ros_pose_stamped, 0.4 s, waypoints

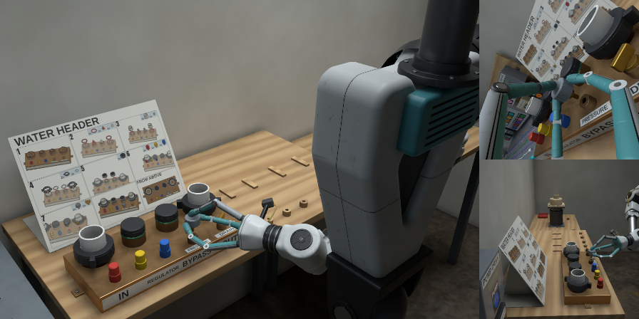R 519 -40 114, 93 34 -11, -10 -4 -99, 24, tips 0 -11 196, 22 8 199, -20 7 199. Base. Camera -284 510 787, 67 -58 -47, -65 -76 1
pose: {position: {x: 0.5188, y: -0.0398, z: 0.1136}, orientation: {x: -0.612, y: 0.426, z: -0.384, w: 0.544}}
gripper: {position: 0.0240}
thumb: {thumb_x: 0.0000, thumb_y: -0.0106, thumb_z: 0.1962}
index: {index_x: 0.0216, index_y: 0.0077, index_z: 0.1991}
middle: {middle_x: -0.0204, middle_y: 0.0072, middle_z: 0.1993}
base: {forward: 0.0000, left: 0.0000, turn_left: 0.000}

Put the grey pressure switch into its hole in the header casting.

pose: {position: {x: 0.5175, y: -0.0413, z: 0.0996}, orientation: {x: -0.618, y: 0.429, z: -0.381, w: 0.538}}
gripper: {position: 0.0096}
thumb: {thumb_x: 0.0000, thumb_y: -0.0049, thumb_z: 0.1944}
index: {index_x: -0.0034, index_y: 0.0014, index_z: 0.1910}
middle: {middle_x: 0.0044, middle_y: 0.0015, middle_z: 0.1912}
base: {forward: -0.0004, left: 0.0000, turn_left: 0.000}
